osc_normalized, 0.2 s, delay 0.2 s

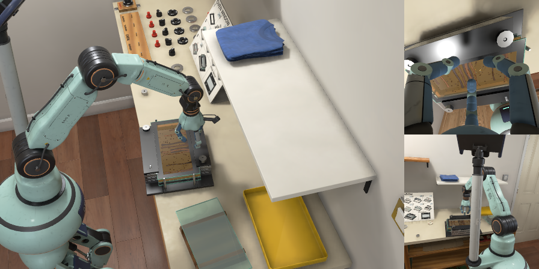R 517 93 128, -1 1 -100, -77 -64 0, 46, tips 0 -31 146, 27 15 147, -27 16 146. Base. Camera 296 -1136 1491, 14 67 -73, 97 -24 -3

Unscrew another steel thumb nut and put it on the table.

[0.031, -0.119, -0.001, -0.002, 0.004, -0.165, 0.35, 0.000, 0.000, 0.000, 0.000, 0.000, 0.000, 0.000, 0.000, 0.000, 0.000, 0.000, 0.000]
